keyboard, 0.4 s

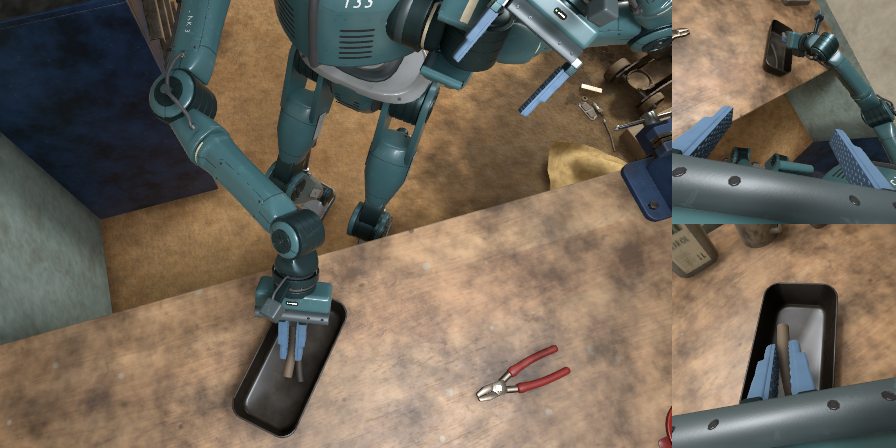R -68 830 109, -8 73 -68, -99 0 11, 13. L 218 572 435, -58 67 -47, -81 -37 47, 110. Camera 1814, 0 93 37, 100 0 0

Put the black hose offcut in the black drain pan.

R> d2 s1 x12
